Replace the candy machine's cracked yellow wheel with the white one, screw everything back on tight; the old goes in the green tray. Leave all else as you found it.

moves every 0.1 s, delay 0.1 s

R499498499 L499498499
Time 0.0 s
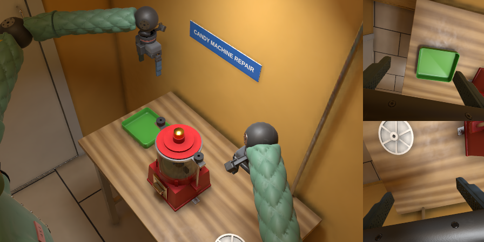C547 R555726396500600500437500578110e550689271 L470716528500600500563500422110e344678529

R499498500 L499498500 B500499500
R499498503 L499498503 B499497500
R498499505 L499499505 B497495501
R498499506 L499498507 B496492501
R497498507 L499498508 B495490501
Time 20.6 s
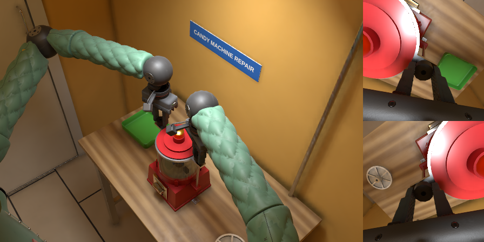C547 R516713412500600500451500587030e551663291 L485713450500600500412500547028e376674511

R499498499500445500500e506517507 L499498499500444500500e501489496
R499499499500444500500 L499498498499444500500
R499499499500444500500e505517507 L499498498500445500500e501488496
R499499499500444500500 L500498498500444500500
R499499499500445500500e504516507 L500498498499444500500e501488495
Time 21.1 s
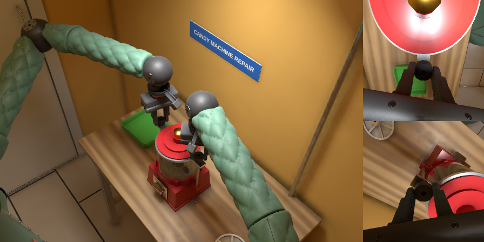C547 R516713412500600500400500499030e553671292 L485713450500600500416500446028e374666509

R499499499500443500500 L500498499499443500500
R499499499500444500500e504516507 L500498499500445500500e501487495
R499499499500446500500 L500498499500446500500
R499499499500446500500e503515507 L500498499500445500500e501486494
R499499499500447500500 L500498499500447500500
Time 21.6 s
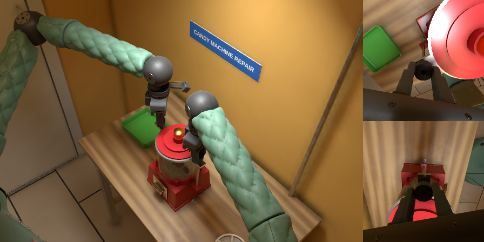C547 R516713412500600500452500412030e555679294 L485713450500600500506500400028e372658506

R499498499500446500500e503514507 L500498499500446500500e501486493
R499498499500447500500 L500498499500447500500
R499498499500446500500e503514506 L500498499500446500500e502484492
R499498499499447500500 L500498499500447499500
R499498499500447500500e502513506 L500498499500447500500e503484491
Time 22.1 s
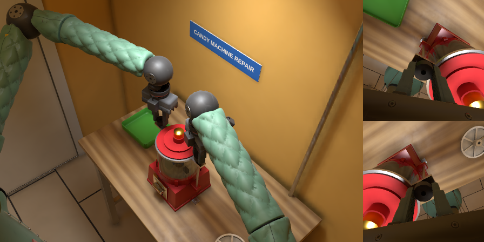C547 R516713412500600500540500408030e556685296 L485713450500600500583500444028e370648502

R499499499500447500500 L500498499500447500500
R499499499500447500500e502513507 L500498499500447500500e503483489
R499499499500453500500 L500498499500453500500
R499499499500474500500 L499498499501474500500
R499499499500492500510 L499498499500492500510
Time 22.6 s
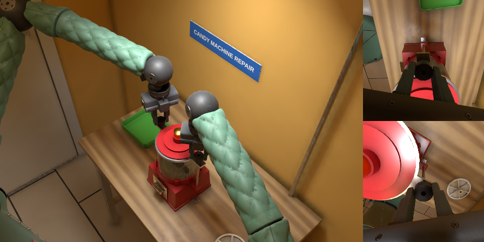C547 R516713412500600501600500492030e557691297 L485713450500600500588500547028e369638496

R499499499500499500509
R499499499500507500500 L499498499501507500500
R499499499500528500500e499496501 L499498499501528500500e507512506
R499498499500546500500 L499499499500546500500
R499498500500553500500e499491500 L499500500500553500500e508524513
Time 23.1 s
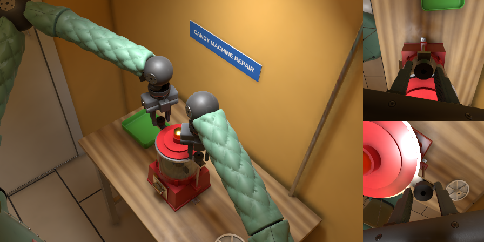C547 R516713412500600500598500481039e557690297 L485713449500600501593500537038e369638496

R499499500499552500500 L499500500500552500500
R499498500500553500500 L499499500500553500500e508522510
R499499499500553500500e498491500 L499499500500553500500
R499498499500553500500 L499498499500553500500
R499498499500553500500 L499498498500553500500e509521508
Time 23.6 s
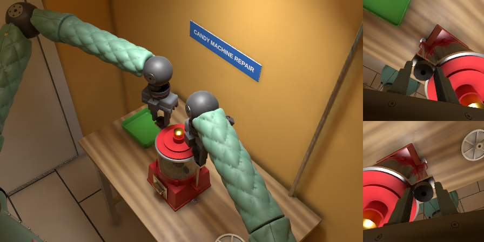C547 R516713412500600500536500407039e556684295 L485713450500600500581500441038e370649502

R499499500500554500500 L500499499500553500500
R499498499500553500500e498490500 L500499500500553500500e508520507
R499498499500554500500 L499499500500554500500
R499498499500554500500e498490501 L498498499500554500500e508518505
R499499499500556500500 L499499499500556500500
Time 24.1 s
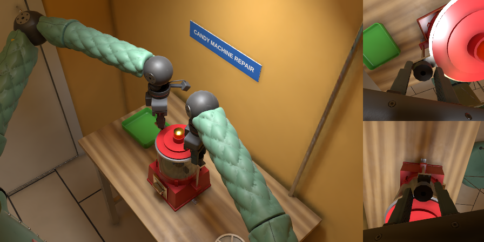C547 R516713412500600500440500420039e555678294 L485713450500600500492500400038e372659506

R499498500500556500500e497489501 L499499499500557500500e509518505
R499499500500555500500 L499500500500555500500
R499498499500557500500e497489501 L499498499500556500500e508517504
R499499499500556500500 L499499499500556500500
R499498499500555500500e496489501 L499498499500555500500e508517503
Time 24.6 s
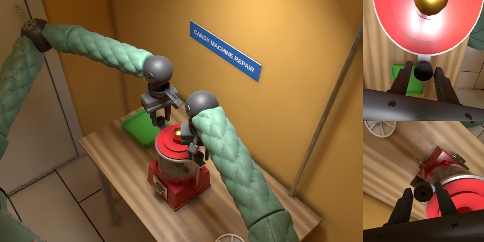C547 R516713412500600500401500515039e553670292 L485713450500600499409500459038e374668509

R499499500500555500500 L499499500500555500500
R499497500500556500500e496488501 L500498499500557499500e508516503
R499498499500557500500 L499499499500557499500
R499498499500555500500e495487501 L499499499501554500500e507515503
R499499499500554500500 L499499500500554500500
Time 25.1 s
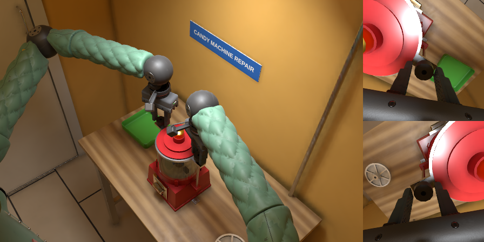C547 R516713412500600500465500594039e550662290 L485713450500600500420500560038e376676511

R499498500500554500500e495487502 L499499499500554500500e507515502
R499499500500554500500 L499499499500554500500
R499498499500545500479 L499498499500545500479e506512501
R499498499500523499500 L499499500500524500500
R499499500500506499500
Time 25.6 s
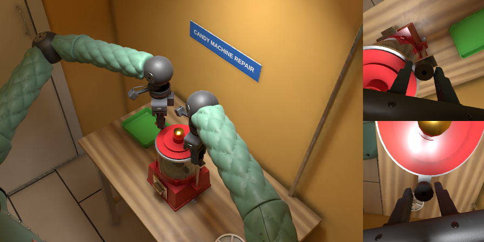C547 R516713412499600500558500581039e547654289 L485713450499600500505500600038e379682512

hold
hold
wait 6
L499498498
hold
hold
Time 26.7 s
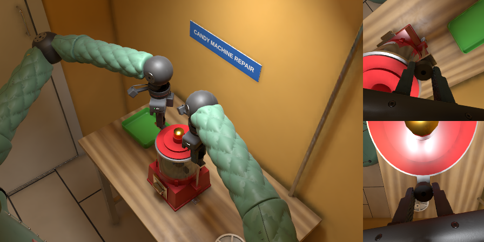C547 R516713412500600500562500578031e547654289 L485713450500600500510500599029e379682512

R499498499500477500500e505509503 L499498498500477500500
R499498498500455500500 L499498498500454500500
R499498498500447501500e508519506 L499498498500446500500e500491498
R499498499500447501500 L499498498500447500500
R499498499500446500500e507519506 L499498498500447500500e501490498
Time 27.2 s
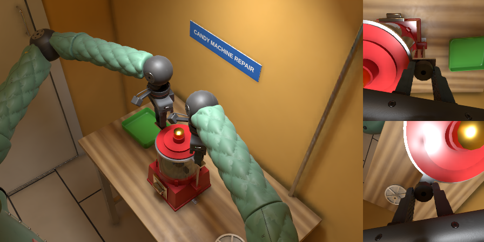C547 R516713412500600500504500600031e549658290 L485713450500600500449500586029e377679511

R499498499500444500500 L500498498500444500500
R499498499500445500500e507518506 L500498498500445500500e501489497
R499498499500444500500 L500498498500444500500
R499498499500443500500e506518507 L499498498500443500500e500488496
R499498499500445500500 L499498499500444500500
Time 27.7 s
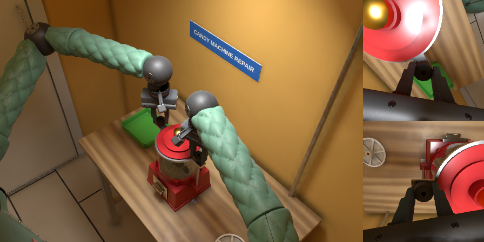C547 R516713412500600500415500552031e552667291 L485713450500600500400500498029e375672510

R499498499500444500500e505517507 L499498499500444500500e501488496
R499498499500444500500 L499498498500444500500
R499498499500445500500e504516507 L499498498500445500500e502487495
R499498499500443500500 L499498498500443500500
R499498499500444500500e504515507 L499498498499444500500e501487494
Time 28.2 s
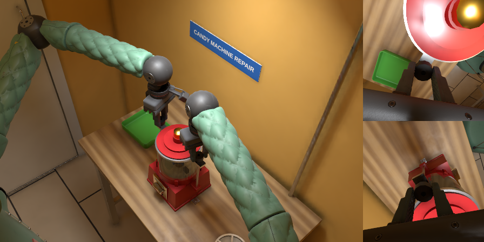C547 R516713412500600500413500451031e554674293 L485713450501600500453501412029e373663508

R499498499500445500500 L499498498499445500500
R499498499500447500500e503515508 L499498498500447500500e502487494
R499498499500446500500 L499498498499446500500
R499498499500446500500e503514507 L499498498499445500500e502486493
R499498499500446500500 L499498498499446500500
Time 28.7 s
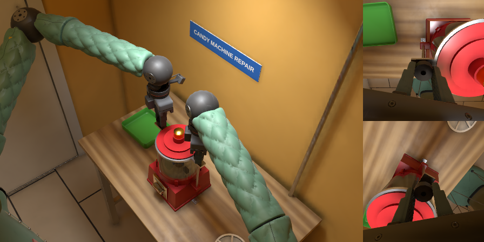C547 R516713412500600500497500400031e556681294 L485713450500600500552500415029e371654504

R499498499500446500500e502514507 L499498498500446500500e502485493
R499498499500447500500 L499498498500447500500
R499498499500447500500e502514507 L499498498499447500500e503485491
R499498499500447500500 L499498498500447500500
R499498499500447500500e502513507 L499498498500448500500e503483489
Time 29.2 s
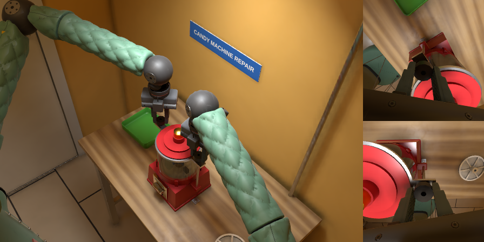C547 R516713412500600500584500446031e557687297 L485713450500600500600500501029e370644500

R499498498500452500500 L499498498500452500500
R499498498500472500500 L499498498500472500500
R499498498500490500510 L499498498500491500510
R499498499500499500509
R499498498500506500500 L500498498500505500500
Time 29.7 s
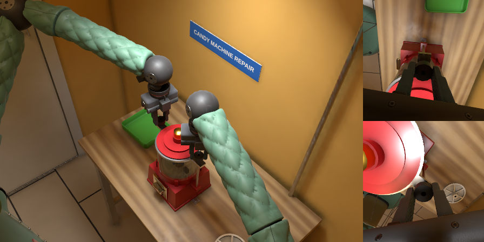C547 R516713412500600501600500500034e557691298 L485713450500600500584500554032e369637495

R499499499500525500500e499496501 L500498499500525500500e507513507
R500499500499544500500 L499499500500545500500
R499499500499552500500e499492501 L499500500500552500500e508524513
R499499500500554500500 L499500500499554500500
R499498499500554499500e499492499 L499499499500553500500e507522510
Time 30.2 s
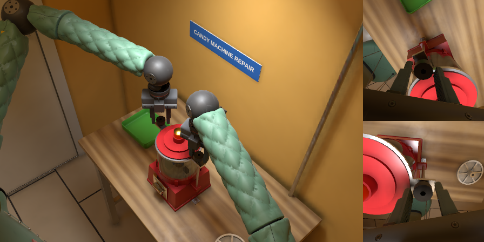C547 R516713412500600500578500437040e557688297 L485713449500600500599500490039e370643499

R499499499500553500500 L499499499500552500500
R499498499500552500500e498491500 L499498499500552500500e508520509
R499498500500553500500 L499499500500553500500
R499499500500554500500e498491500 L499499499500554500500e508520508
R499499499500555500500 L499499499500555500500
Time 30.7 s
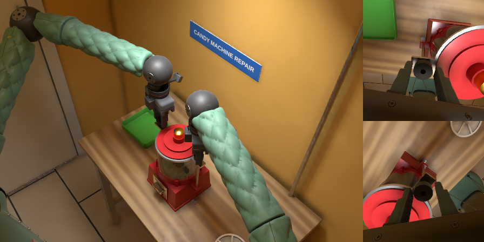C547 R516713412500600500488500401040e556682295 L485713449500600500544500410039e371653504

R499498499500555500500e498491500 L499498500500555500500e508519506
R499498499500557500500 L499499500500556500500
R499498499500557500500e497490500 L499498499500556500500e509518505
R499499500500555500500 L499499499500556500500
R499498500500555500500e497489501 L499499499500555500500e508518505
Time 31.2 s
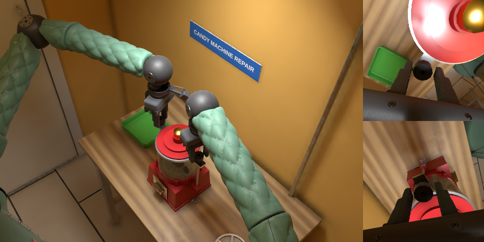C547 R516713412500600500408500462040e554675293 L485712449500600500444500417039e373663508

R499499499500557500500 L500499499500556500500
R499498499500556500500e497489500 L500498499500556500500e508517504
R499498499500555500500 L499499499500555500500
R499498499500555500500e496489501 L499499500500555499500e507517503
R499499500500555500500 L499499500500555499500
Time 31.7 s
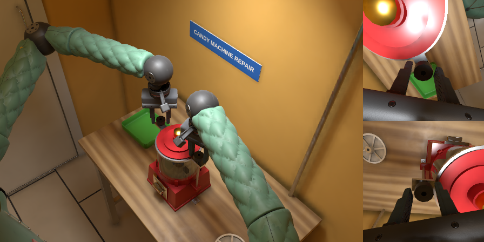C547 R516713412500600500422500563040e552667291 L485713449500600500400500509039e376671510

R499498500500556500500e496488502 L499498499500556500500e508516502
R499498500500556500500 L499499499500556500500
R499498499500556500500e495486501 L499499499500556500500e508515502
R499499499500555500500 L499499500500555500500
R499498499500555499500e494486502 L499498499500555499500e507515501
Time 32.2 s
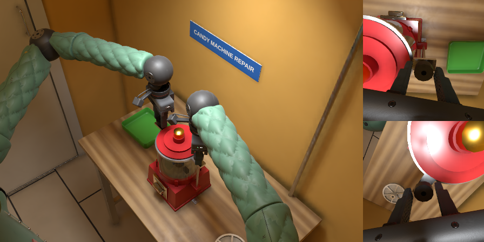C547 R516713412499600500516500599040e549659290 L485713450499600500459500591039e378678511

R499499499500544500478 L499499499500544500479
R499498500500521500500 L499499499500521500500
hold
hold
hold
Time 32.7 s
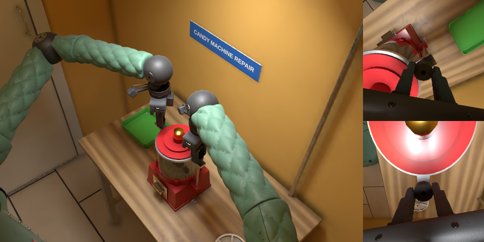C547 R516713412500600500562500578031e547654289 L485713450500600500508500600030e379682512

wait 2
R499498499501477500500 L500499498500476500500e502497499
R499498499501453500500 L500499498500453500500
R499498499500445500500e508519507 L500499498500445500500e499490498
R499498499500444500500 L499499498500443500500
R499498499501445500500e507519506 L499499498500445500500e500490498
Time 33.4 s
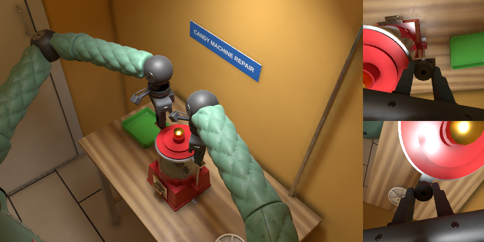C547 R516713412500600500511500599031e549659290 L485713450500600500454500589030e377678511

R499498499500444500500 L500498498500444500500
R499498499500444500500e506518507 L500498498500443500500e501489497
R499498499500444501500 L500498498500443500500
R499498499500446500500e506518507 L500499498500445500500e501488496
R499498499500445500500 L500499498500444500500
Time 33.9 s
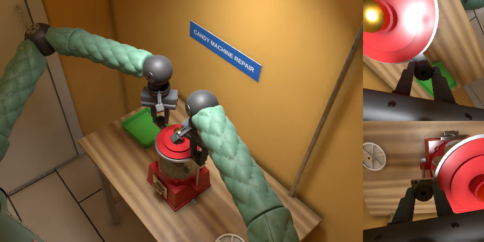C547 R516713412500600500419500559031e552667291 L485713450500600500400500505030e375672510

R499498499500445501500e505516507 L500499498500445500500e501488496
R499498499500445500500 L500499498500444500500
R499498499500446500500e504516507 L500499498500445500500e502487495
R499498499500445500500 L500499498500445500500
R499498499500444500500e504516507 L499498498500444500500e501487495
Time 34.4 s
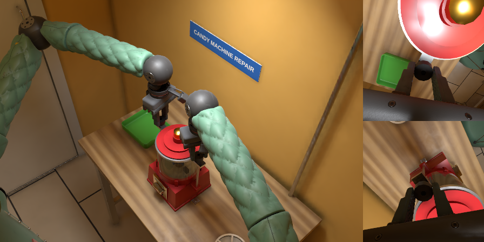C547 R516713412500600500408500460031e554674293 L485712450500600500446500416030e373663508

R499498499500445500500 L499498498500444500500
R499498499500446500500e503515506 L499498498500445500500e501486494
R499498499500444500500 L499498498500444500500
R499498499500445500500e503514507 L499498498500445500500e502486493
R499498499500446500500 L499498498500445500500e502483492
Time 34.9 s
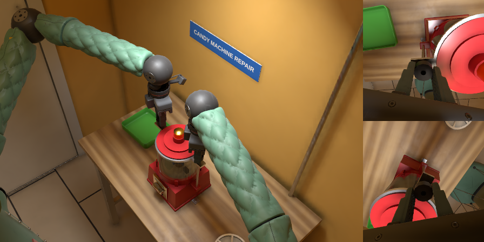C547 R516713412500600500491500400031e556682295 L485712450500600500546500411030e371654505

R499499499500445500500 L499498498500445500500
R500500499500445500500e502516507 L500499499500445500500e502484491
R500499499500446500500 L500499499499445500500
R499498499500445500500e502513507 L499498498500444499500e502483490
R499499499500446500500 L499499499500446499500
